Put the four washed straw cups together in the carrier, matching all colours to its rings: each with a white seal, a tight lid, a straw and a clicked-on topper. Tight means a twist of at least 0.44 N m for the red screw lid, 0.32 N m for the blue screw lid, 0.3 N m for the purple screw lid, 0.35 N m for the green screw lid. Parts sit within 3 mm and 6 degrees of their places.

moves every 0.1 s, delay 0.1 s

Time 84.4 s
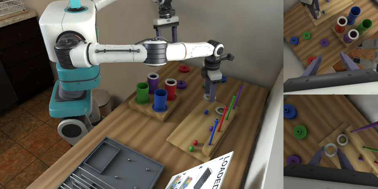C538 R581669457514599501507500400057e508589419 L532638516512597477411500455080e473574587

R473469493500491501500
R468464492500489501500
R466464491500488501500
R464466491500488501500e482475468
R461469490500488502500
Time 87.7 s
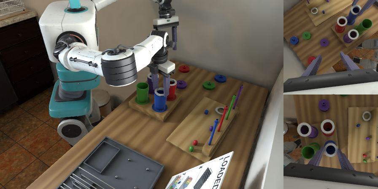C538 R519653445510599509566500425057e482575371 L532637516512597477411500455080e473574587

hold
hold
R500502499500500500519
hold
hold
hold
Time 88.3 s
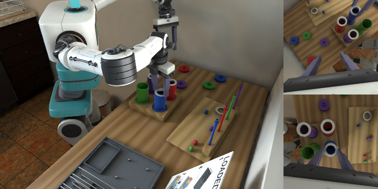C538 R519653445510599509566500425062e482575371 L532637516512597477411500455080e473574587

hold
hold
hold
hold
R500492500
R502484500500501500500
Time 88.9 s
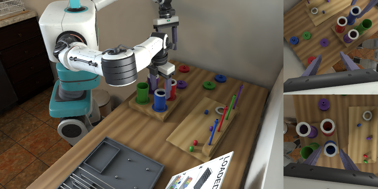C538 R519654445510599509566500425076e482575371 L532638516512597477411500455080e473574587

R514479500500507499500
R527479500500514499500
R539485500501517498500
R547493500501518498500e514493518
R551498499501518498500e517494522
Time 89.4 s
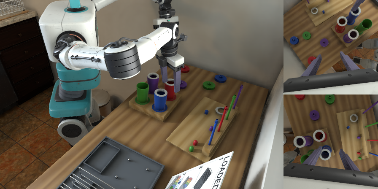C538 R532644445514599508549500413076e484572374 L532638516512597477411500455080e473574587

R553500499500518498500
R552502499500518497500
R551504499500518497500
R549509499501518497500
R547514499500519496500
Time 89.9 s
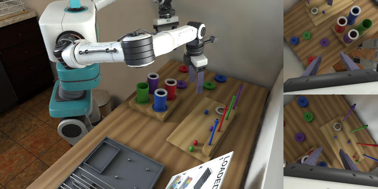C538 R560645444518598503517500401076e494571387 L532637516512597477411500455080e473574587

R544520499500519496500
R541525499500518497500
R538531498500518497500
R536535498499518497500
R533538499499517497500
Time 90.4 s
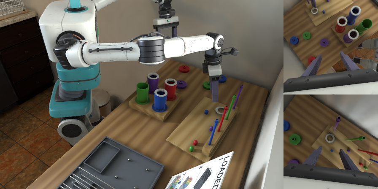C538 R582658443522598496482500402076e504580404 L532637516512597477411500455080e473574587

R529537499499516497500
R521529499499512497500
R514519499499508497500
R509511499500504498500
R505506500500502499500
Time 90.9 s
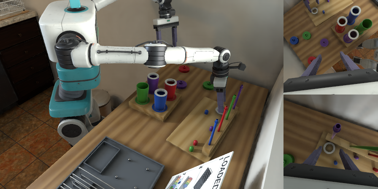C538 R594673443523597490460500408076e508594424 L532637516512597477411500455080e473574587

hold
hold
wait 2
R500501500
hold
hold
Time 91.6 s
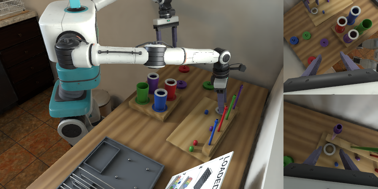C538 R595674443524597489459500409076e508596427 L532638516512597477411500455080e473574587

hold
R501504501
R502509503
R502513503
R501514502
R500511501
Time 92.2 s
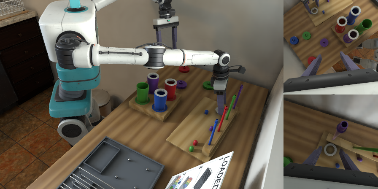C538 R595677444523597489459500409076e508600431 L532638516512597477411500455080e473574587

R500506500
R501502499
hold
hold
R500500501500500500460
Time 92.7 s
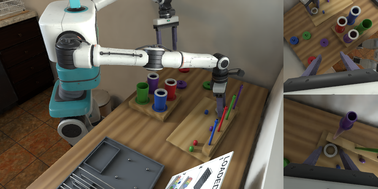C538 R595681444524597489459500409076e507603433 L532637516512597477411500455080e473574587

R500500500500500500460
R499501500500500500460
R500500500500500500460
R500500500500500500490
R500500500500500500490
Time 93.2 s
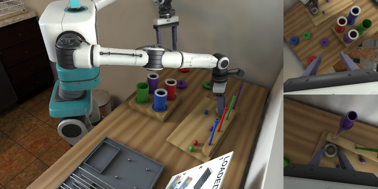C538 R595681444524597490459500409056e507603433 L532637516512597477411500455080e473574587

R500499499500500500490
R500494500
R500488500
R500481500
R500478500
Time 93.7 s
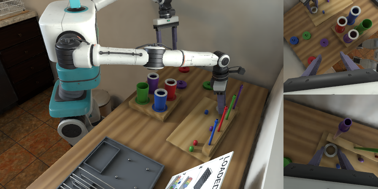C538 R595677444524597489459500409056e508600431 L532638516512597477411500455080e473574587

R500482500
R499490500
hold
hold
hold
hold
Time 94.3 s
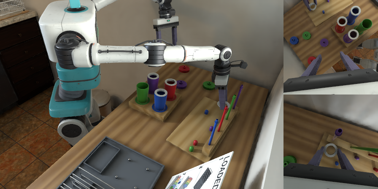C538 R595671444524597490459500409056e508596428 L532638516512597477411500455080e473574587

R494495501500501500500
R487489503500502500500
R477480504500504500500e496469468
R467474506500505501500e493464468
R461470507500505501500e490464470
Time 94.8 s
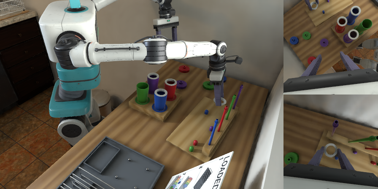C538 R588665445524596488455500410056e508588419 L532638516512597477411500455080e473574587

R458468508500506501500e489467475
R456469508500506501500e488469479
R455471509500506502500
R453474509500506502500
R451478510500506501500
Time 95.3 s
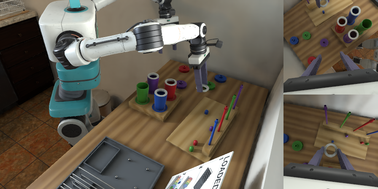C538 R565648450523596486446500416056e501570405 L532637516512597477411500455080e473574587

R449484511500507501500
R448490511500507502500
R448496511500506502500e491485497
R447501511500506501500
R446503511500506501500
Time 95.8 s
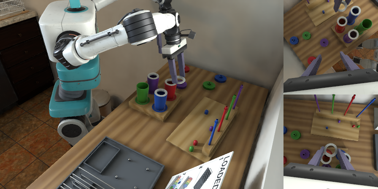C538 R537642456521596484437501422056e495560399 L532638516512597477411500455080e473574587

R447504512500506501500
R448507512500506501500
R448508512500506501500e498489514
R448508511500506501500
R451508510500505501500
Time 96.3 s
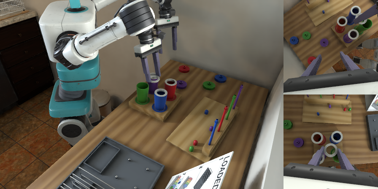C538 R508646462519596481428501430056e493554403 L532638516512597477411500455080e473574587

R462507508500504502500
R475505506500503502500
R485503504500502501500
R492501502
R496500501
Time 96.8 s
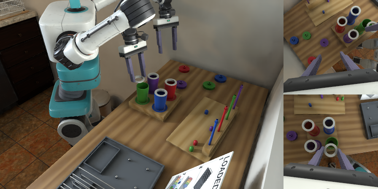C538 R492648465517596480424500435056e493551411 L532638516512597477411500455080e473574587

hold
hold
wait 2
R503501497
R506502493
R510504489
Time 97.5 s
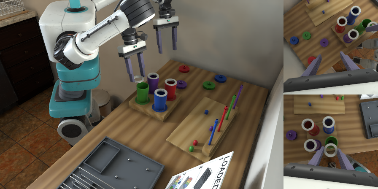C538 R492648465517597480424500435056e493551411 L532637516512597477411500455080e473574587

R512504487
R510503489
R508503492
R504505495
R501507498
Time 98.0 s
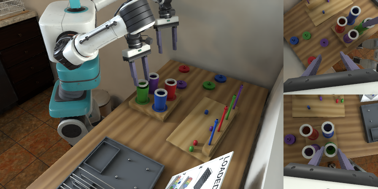C538 R497650459517597480424500435056e493553404 L532637516512597477411500455080e473574587

R500507500
R500507501
hold
hold
hold
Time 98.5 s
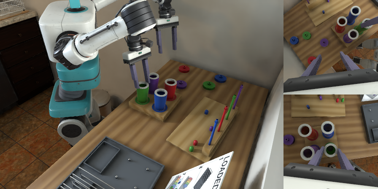C538 R498653459517596480424500434056e494555405 L532637516512597477411500455080e473574587

R500503500500500501519
hold
hold
hold
hold
R500502499
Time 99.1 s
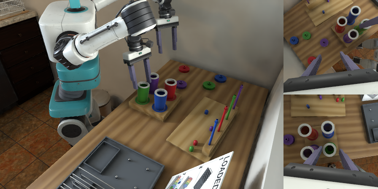C538 R498654459517597480424500434075e494555405 L532638516512597477411500455080e473574587

hold
hold
R500500500
R500497500500500500507 L499500498499500500503
R501491500 L495500494497500499500
R508483500 L489500488494500497500
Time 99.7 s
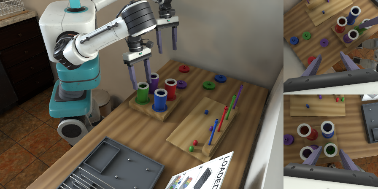C538 R498653458517597480424500434075e494555405 L532637516512596476411500455080e473574587

R522477501501498501500 L482499480490501494500
R535474502502496502500e493498485 L477499473487501493503
R541473502503495503500e495500487 L474498469485501493495
R543473502503495502500 L474498469484501493500
R544475505503495502500 L475500470484501493500
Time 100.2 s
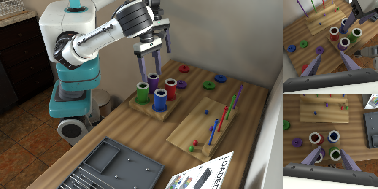C538 R511641459515598484428499431082e491554399 L522637504521588458410501456083e467578596

R545478510502494502500 L477504473484501493505
R546484516502494502500 L482510478483501493500
R543493523502495502500 L486516483483501493500
R538507530502495502500 L490522487484501493500
R531519534503494502500e509509521 L493526489484501492500e486535511
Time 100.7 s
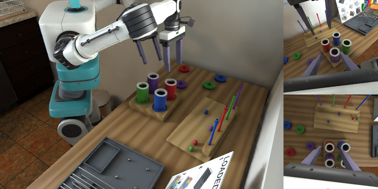C538 R535631466510599490435499424082e496557405 L511641491532568434410500457078e461589605

R524530534503494502500e515520534 L495529492484501493500e484540510
R518537533502495502500 L496530494484501493500e482545507
R513543533502495502500 L499531497485501493500
R510543531502494501500 L500527498488501494500
R508544530502494502500 L500520498491500496500
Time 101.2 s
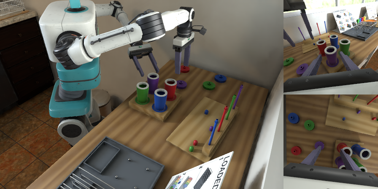C538 R548647483505600495443499418082e504569424 L508656487538541417409499459078e452611609

R508543529502495502500 L500512499494500497500
R508541529502496502500 L500507500
R507535525502496501500 L500504500499500499500
R504525517502497500500
R503516511501498500500
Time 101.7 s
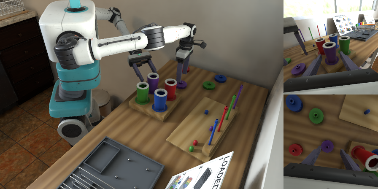C538 R552669498500600499451499413082e506586441 L508663486539531413409500459078e449619608

R502509506501499500500
R500505504
hold
hold
hold
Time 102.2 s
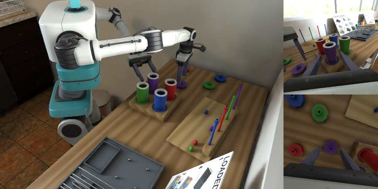C538 R553674501500600500453500412082e506591445 L508663486539531413409500459078e449619608

hold
hold
R501506500 L503502493
R501514500 L507505485
R500521500 L510507479
R500522500 L511509477
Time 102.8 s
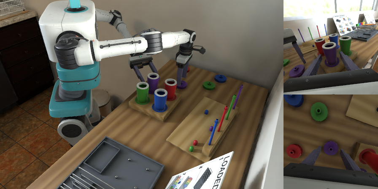C538 R553678502500600500453500412082e506592446 L510664482539531413409500459078e451622606

R500516499 L508506482
R500509500 L504503490
R500504500 L502501496
hold
hold
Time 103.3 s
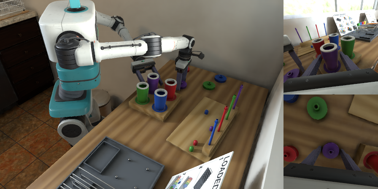C538 R553684501500600500453500412082e505597447 L513667475539531413409500459078e454629599

R500499500500500500460 L500500501500500500460
R500499500500500500460 L500500501500500500460
R500500500500500500460 L500500500500500500460
L500500500500500501460
L500500500500500500460
R500500500500500500490 L500500500500500500490
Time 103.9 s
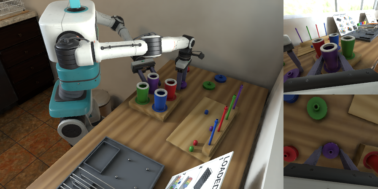C538 R553684501500600500453500412068e505597447 L513667475539531413409500459056e454629599

R500499500500500500490 L500500500500500500490
R500494500500500500490 L500500500500500500490
R500488500
R500481500
R500477500
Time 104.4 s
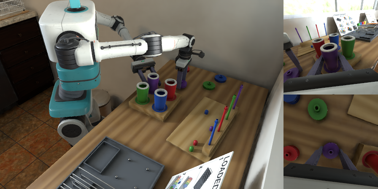C538 R553681501500600500453500412068e505595446 L513667475539531413409500459056e454629599

R500482500
R500491500
R500497500
hold
hold
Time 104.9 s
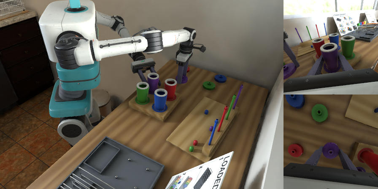C538 R553674501500600500453500412068e506591445 L513667475539531413409500459056e454629599

hold
R497494499500498500500
R492486496500495500500
R486475493500491500500
R481466490500487501500
R477460488500485501500
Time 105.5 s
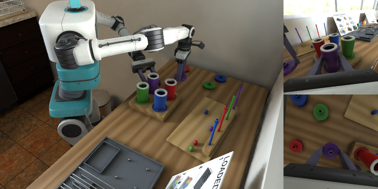C538 R550668500501600500459500409068e506585440 L513667475539531413409500459056e454629599

R474459487500484501500
R471461486499483501500
R469465485499483501500
R465474482500483501500e492478471
R460485480500483501500
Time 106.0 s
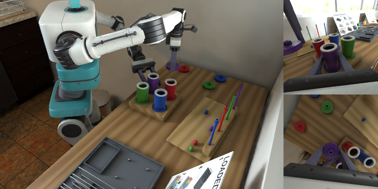C538 R535647493501600500489500401068e504571425 L513667475539531413409500459056e454629599

R457497479499483501500
R456505479499483501500
R458510479500484502500
R462511480500486501500
R471509485500490501500
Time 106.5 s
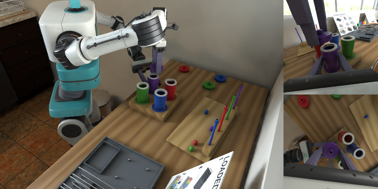C538 R513645482501600500520500402068e500566408 L513667475539531413409500459056e454629599

R482506491499494501500
R489504495499496501500
R493503497500497501500
R496502499
hold
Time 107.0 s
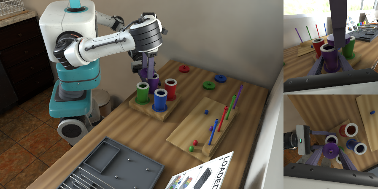C538 R503648477500600500532500405068e499567403 L513667475539531413409500459056e454629599

R500500500
hold
hold
R505501502
R510502503
R514503505
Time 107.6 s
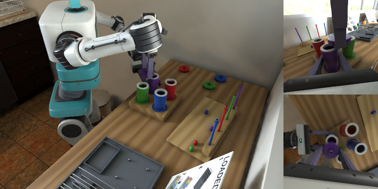C538 R504649477500600500532500405068e500567403 L513667475539531413409500459056e454629599

R517504506
R515504505500500499500
R511503504
R506504502
R502506501
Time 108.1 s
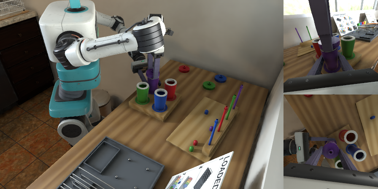C538 R511651479500600500532500405068e501569406 L513667475539531413409500459056e454629599

R500508500
R500507500
R500504500
hold
hold
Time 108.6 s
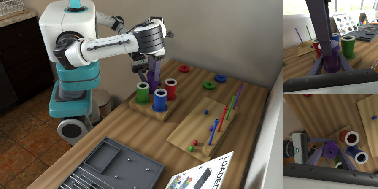C538 R511654480500600500532500405068e502571406 L513667475539531413409500459056e454629599

R501501500500522500500e498493503
R501501500500545500500
R500501500500553500500
R500501500500554500500
R500501500500554500500
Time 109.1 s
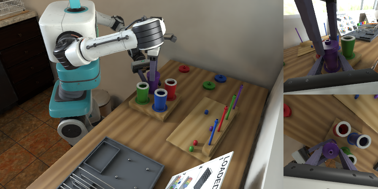C538 R511654480500600500470500405068e501568407 L513667475539531413409500459056e454629599

R500501500500554500500e497489505
R500501500500553500500
R500501500500549500514
R501501500500531500510
R501501500500511500500
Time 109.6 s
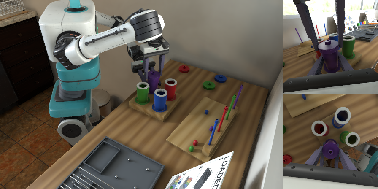C538 R511654480500600500405500468069e499562409 L513667475539531413409500459056e454629599

hold
R499500500500500500500
hold
R500500500500496500500
R500500500500478500500
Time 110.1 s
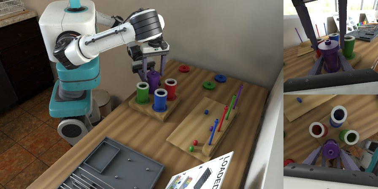C538 R511654480500600500404500472078e499562410 L513667475539531413409500459056e454629599

R500500500500458500500
R500500500500449500500
R500500500500447500500e502508497
R501500500500447500500
R500500500500447500500
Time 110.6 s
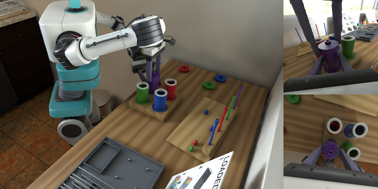C538 R511654480500600500455500411078e501566408 L513667475539531413409500459056e454629599

R500500500500447500500
R500500500500447500500
R500500500500448500500e502506498
R500501500500448500500
R500500500500447500500
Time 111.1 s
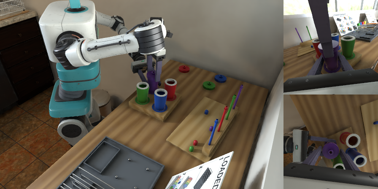C538 R511654480500600500551500414078e502571407 L513667475539531413409500459056e454629599

R500500500500447500500
R500500500500447500500e501505498
R500500500500447500500
R500500500500447500500
R500500500500447500500
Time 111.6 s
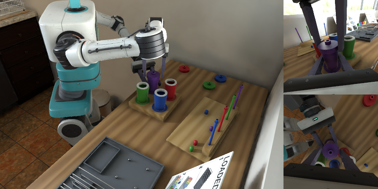C538 R512654480501600500600499497078e503575406 L513667475539531413409500459056e454629599

R500500500500448500500
R500500500500448500500e501505500
R500501500500447500500
R500500500500447500500
R500500500500447500500e501504501
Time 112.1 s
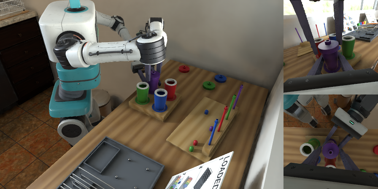C538 R511654480500600501557499582078e504579405 L513667475539531413409500459056e454629599

R500500500499447500500
R500500500499447500500
R500500500500447500500
R500500500500448500500
R500500500500448500500e500501499
